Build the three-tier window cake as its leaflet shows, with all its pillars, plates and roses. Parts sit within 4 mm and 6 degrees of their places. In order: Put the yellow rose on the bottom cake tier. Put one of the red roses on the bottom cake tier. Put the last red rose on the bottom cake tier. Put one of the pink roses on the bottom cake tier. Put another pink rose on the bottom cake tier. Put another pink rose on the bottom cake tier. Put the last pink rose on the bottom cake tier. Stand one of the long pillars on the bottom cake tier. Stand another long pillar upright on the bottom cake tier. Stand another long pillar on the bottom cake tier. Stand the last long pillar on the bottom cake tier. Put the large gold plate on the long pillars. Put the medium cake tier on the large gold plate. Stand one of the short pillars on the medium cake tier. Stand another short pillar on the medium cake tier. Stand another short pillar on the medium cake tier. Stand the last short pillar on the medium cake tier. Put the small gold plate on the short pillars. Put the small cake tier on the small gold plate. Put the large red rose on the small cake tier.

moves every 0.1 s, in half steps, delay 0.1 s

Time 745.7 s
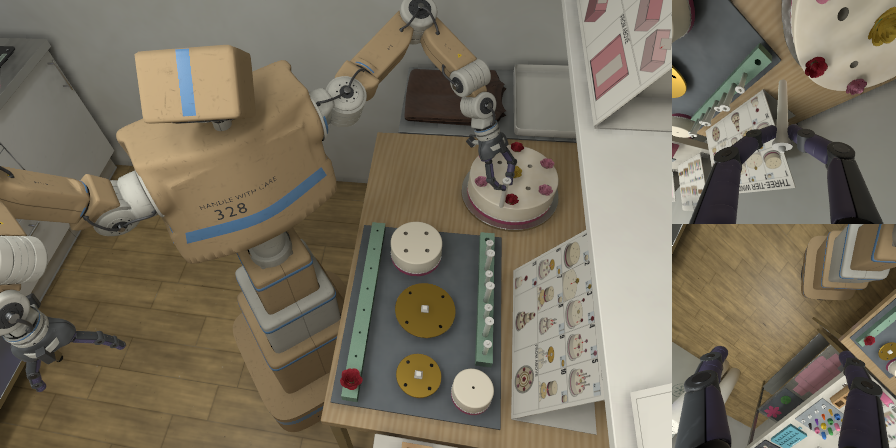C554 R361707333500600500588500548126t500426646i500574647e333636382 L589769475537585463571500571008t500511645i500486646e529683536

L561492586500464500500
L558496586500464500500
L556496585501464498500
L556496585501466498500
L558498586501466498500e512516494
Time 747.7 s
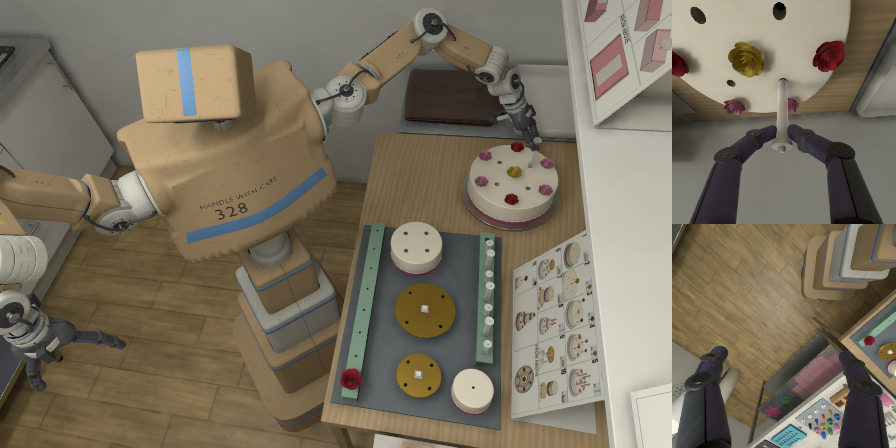C554 R361707333500600500588500548126t500426646i500574647e333637381 L618782514549585484528502596008t500511645i500486646e536691531

L497532500
L497536500
L497536500
L497534500
L497528500
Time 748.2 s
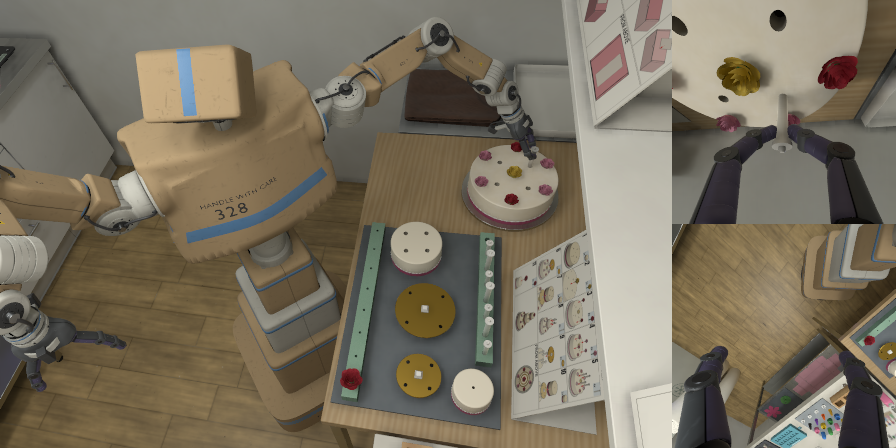C554 R361707333500600500588500548126t500426646i500574647e334637381 L618792514549585484528502596008t500511645i500486646e539696528

L497514500
hold
L496498502
hold
Lt500493497i500511496
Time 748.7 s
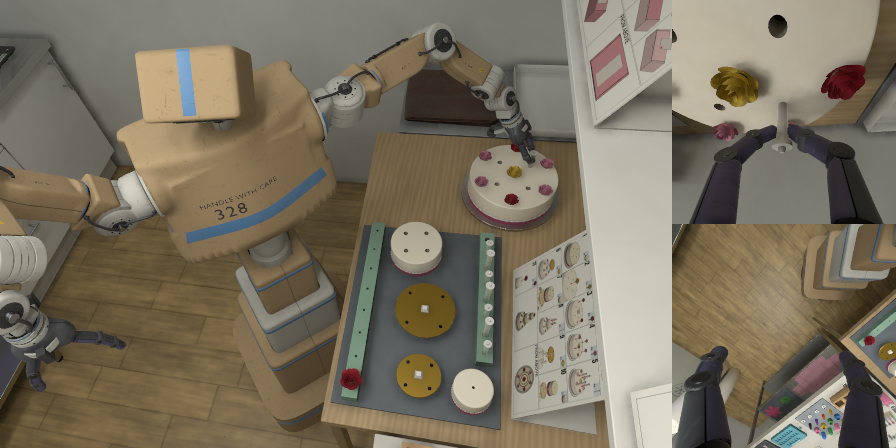C554 R361707333500600500588500548126t500426646i500574647e333636382 L618794514549585484528502596008t500511645i500486646e540697527

Lt500498499i500504499
L497496500t500501500i500499500
Lt500503500i500497500
Lt500505500i500495500
Lt500519500i500483500
L497492500t500516500i500487500
L497474500t500510500
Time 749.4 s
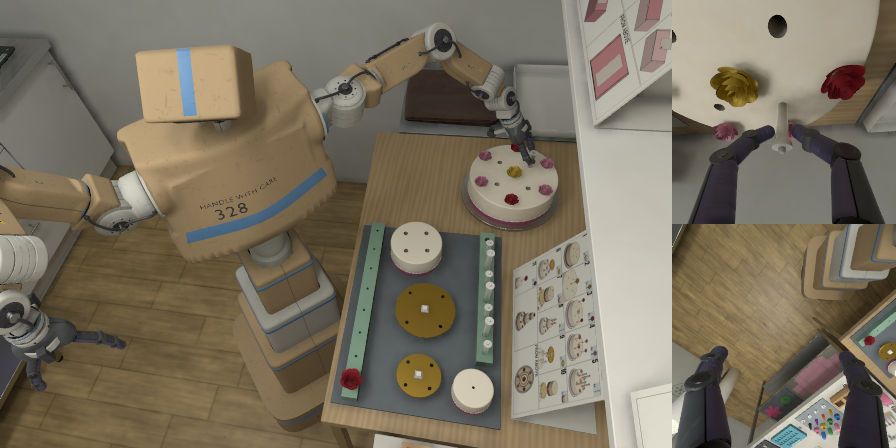C554 R361707333500600500588500548126t500426646i500574647e334636381 L618794514549585484528502596033t500525646i500475646e540697527

L497454500i500498500
L497438490500502500500
L495432476500506500500
L492446444500516500500
L489464414500526500500
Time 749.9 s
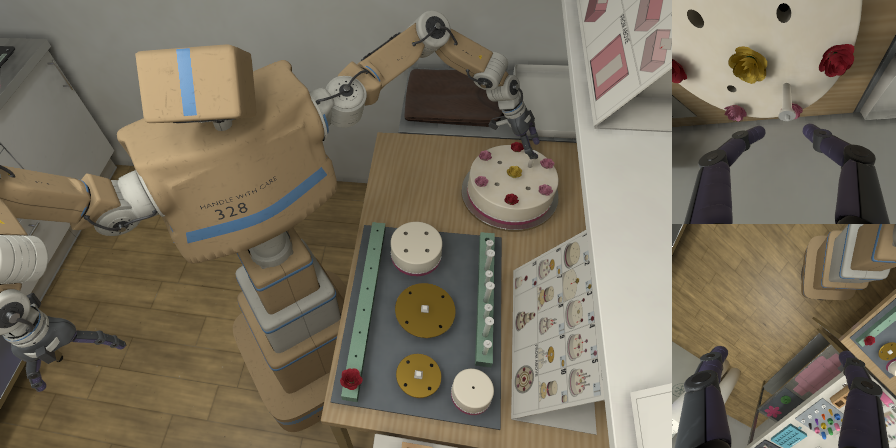C554 R361707333500600500588500548126t500426646i500574647e334636381 L617781510549585482531502595043t500530646i500470646e536690531

L490484397500534500500
L488498393500538500500
L479506394500538500500e522518477
L473508397498538499500
L465506401498536499500
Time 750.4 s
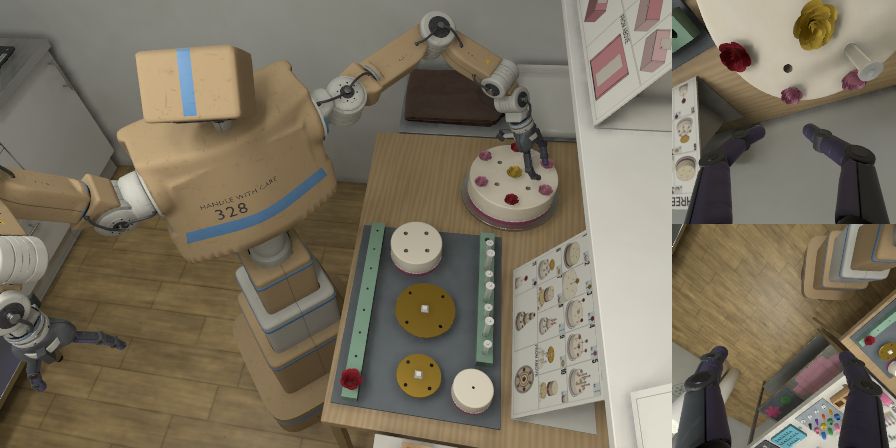C554 R361707333500600500588500548126t500426646i500574647e333636381 L613780479540585466563502578043t500530646i500470646e541692525

L455508404500536500500
L444508405500538500500
L437508410500538500500
L430508420498538499500
L424506425498538499500
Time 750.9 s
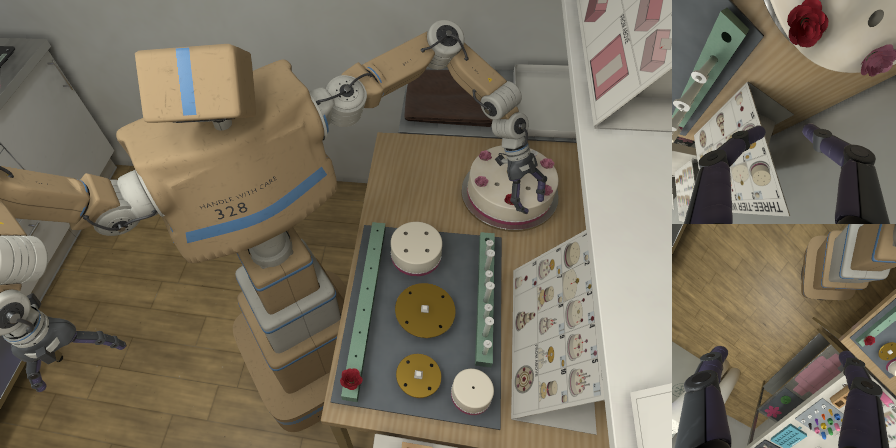C554 R361707333500600500588500548126t500426646i500574647e333636381 L600783456528585456583501555043t500530646i500470646e545694520

L417508430500538500500
L415512436500536500500
L417518440498532499500
L425524446500524500500
L449528464500514500500
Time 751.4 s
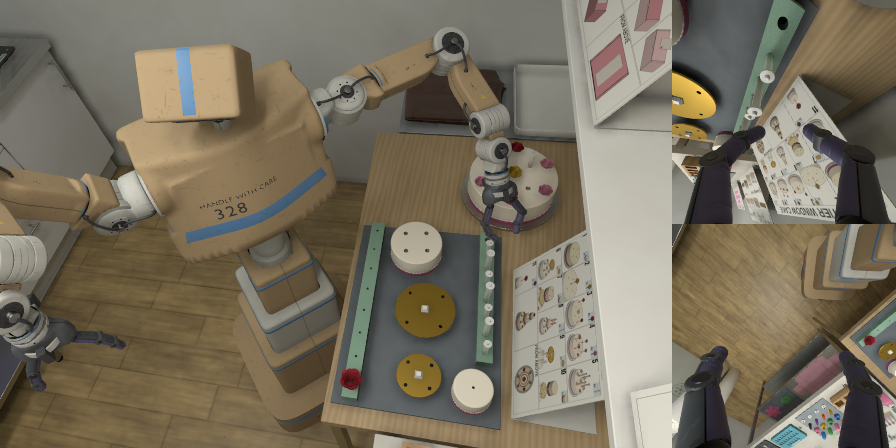C554 R361707333500600500588500548126t500426646i500574647e333636381 L576788436513585449597500524043t500530646i500470646e548697514

L473528482
L488518496
hold
hold
hold
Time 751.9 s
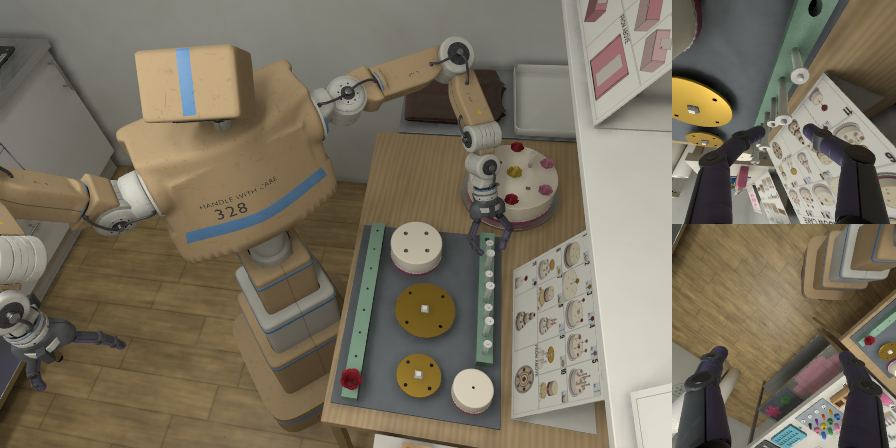C554 R361707333500600500588500548126t500426646i500574647e333636382 L573793434512585449598500521043t500530646i500470646e549699512

L500514500t500496500i500504500
L501532498
L498536499t500496500i500504500
L497530500t500496500i500504500
L498518503500500500500t500496500i500504500
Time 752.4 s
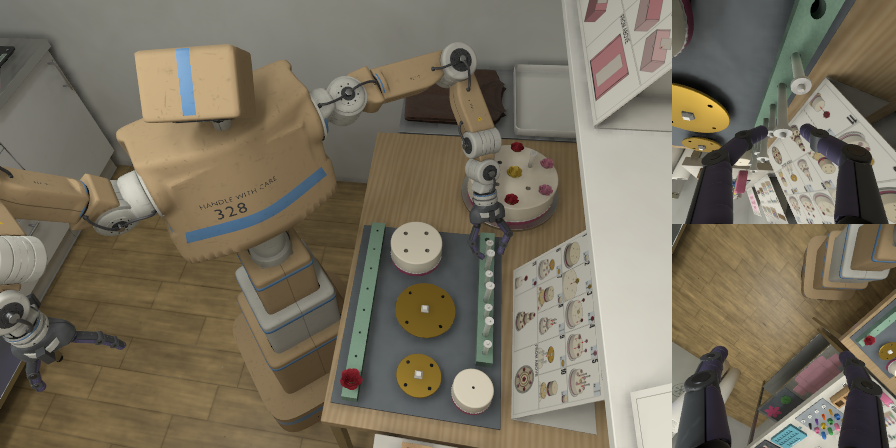C554 R361707333500600500588500548126t500426646i500574647e333636381 L573799433511585449598500521035t500526646i500474646e551702509

Lt500496500i500504500
Lt500496500i500504500
Lt500496500i500504500
Lt500496501i500504501
Lt500496501i500504501
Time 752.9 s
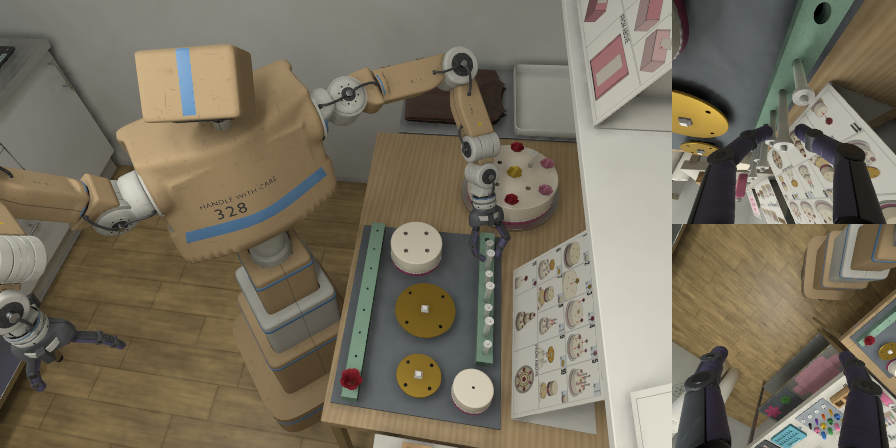C554 R361707333500600500588500548126t500426646i500574647e333636382 L573801434511585449598500521022t500519646i500480646e551702508

Lt500495500i500504500
Lt500494500i500506500
Lt500494500i500506500
Lt500495500i500505500
Lt500497498i500506497
